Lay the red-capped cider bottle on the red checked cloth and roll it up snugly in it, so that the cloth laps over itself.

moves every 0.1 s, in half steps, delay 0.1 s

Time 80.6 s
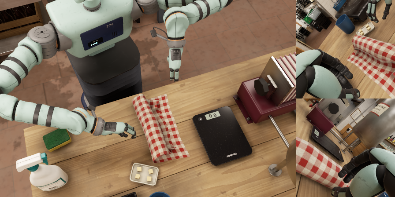C560 R470741355545589494589455492018t513524604i518555605m504555606e362688370 L512716406498600499493501600019t513476604i518445605m504445605e562690482

R480500501e552400520
R481494505500494502500
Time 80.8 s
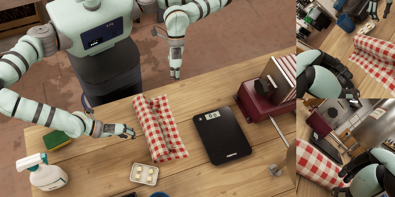C560 R469742355548588496588452495018t513524604i518555605m504555606e366680371 L512716407500600499492500600019t513476604i518445605m504445605e562690482

hold
hold
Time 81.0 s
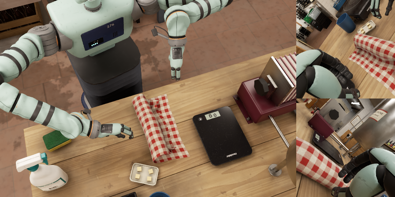C560 R468741355547588497588453496018t513524604i518555605m504555606e368673373 L513716407500600499492501600019t513476604i518445605m504445605e562690482

hold
hold
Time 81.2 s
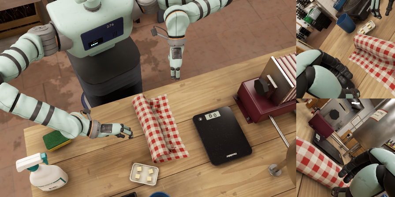C560 R467741355547588497588453496018t513524604i518555605m504555606e368673373 L512716407500600499492501600019t513476604i518445605m504445605e562690482

L498498500
hold
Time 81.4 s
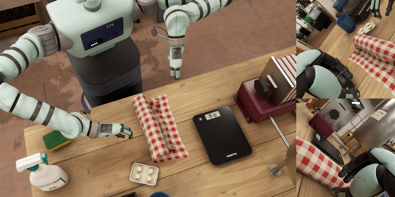C560 R467741355547588497588453496018t513524604i518555605m504555606e368673373 L512716407500600499492501600019t513476604i518445605m504445605e562690482

hold
L499498502
Rt512504500i501509501m500504501
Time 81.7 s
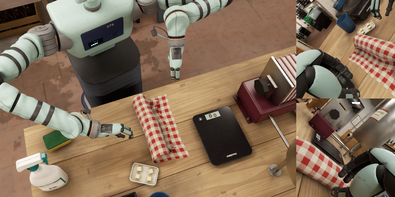C560 R467741355547588497588453496018t513524604i518555605m504555606e368673373 L512716406500600499492501600019t513476604i518445605m504445605e562690481

Rt532519493i502533498m500524504
Rt541535481i503552488m500551497
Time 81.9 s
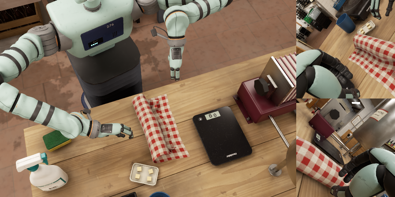C560 R467741355547588497588453496020t519526605i518560606m504557606e368673373 L512716406500600499492501600019t513476604i518445605m504445605e562690482

Rt531546468i504553477m500561484
Rt504548462i502532481m500550476
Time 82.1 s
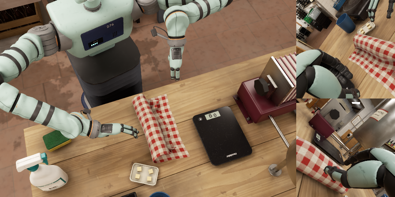C560 R467741355547588497588453496034t550546595i520595601m503590608e368673373 L512716406500600499492501600019t513476604i518445605m504445605e562690482

Rt494533473i501514488
Rt494516485i500505495
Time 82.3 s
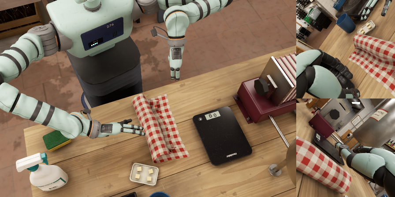C560 R467741355547588497588453496030t556576571i522615587m503623592e368673373 L512716406500600499492501600019t513476604i518445605m504445605e562690482

Rt495506494i501504495
R503502505t495502500
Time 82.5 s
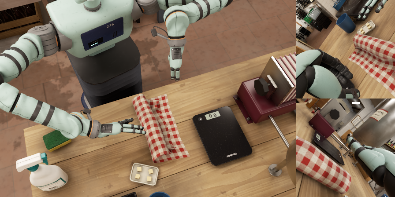C560 R467741355547588497588453496025t551585562i522618584m503628586e368673373 L512716406500600499492501600019t513476604i518445605m504445605e562690482

R517528510e503550479
R533552516502502500500i500501499
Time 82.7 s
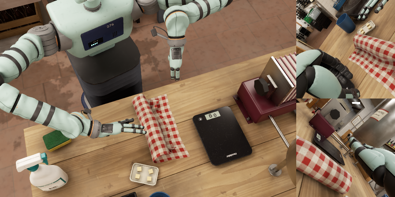C560 R468743356547588497588453496025t548587562i523620582m503628586e368674373 L512716407500600499492501600019t513476604i518445605m504445605e562690482

R531552515 L500498500502500500500
R519540510
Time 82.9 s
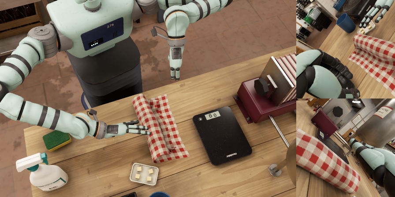C560 R472749358547588498588453495025t547587563i523621581m503628586e368684369 L512716407500600499492500600019t513476604i518445605m504445605e562690481

R515532511e537506491
R509534512e454660497 L498496507e499492502
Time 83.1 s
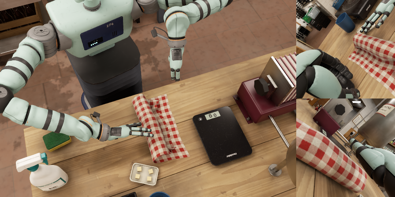C560 R474753357547588499588453496025t547587563i523621581m503628586e371686367 L513715406500600500492500600019t513476604i518445605m504445605e562689482

R502542510498504500500e444672491 Le503518489
R491530482e468600498
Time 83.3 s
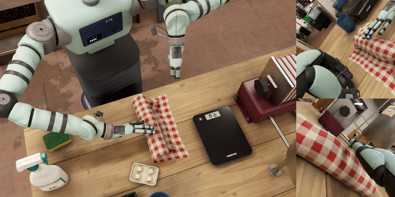C560 R476759362546589501589454497025t547587563i523621581m503628586e370697366 L512716408500600500493500600019t513476604i518445605m504445605e561687483

R501514489e498528499
R515506509e516514498
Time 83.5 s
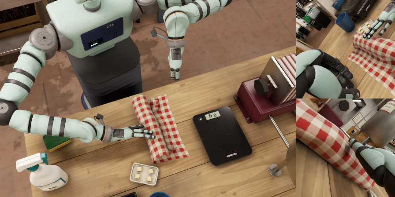C560 R475761358547588498588453495026t547587563i523622580m504630584e366709366 L512716406500600500492500600019t513476604i518445605m504445605e562690481

R527502518i499498503e525518494
R540502519i500497504m500497504e539524492
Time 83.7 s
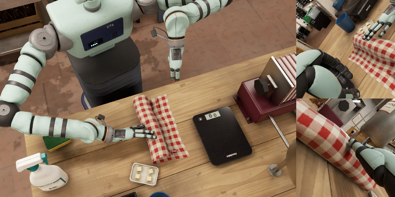C560 R477761359547588497588452495027t547587563i522622579m503631583e366711366 L512716406500600500493500600019t513476604i518445605m504445605e562689481

R552502520e548528492
R562502524m501497504e558528492
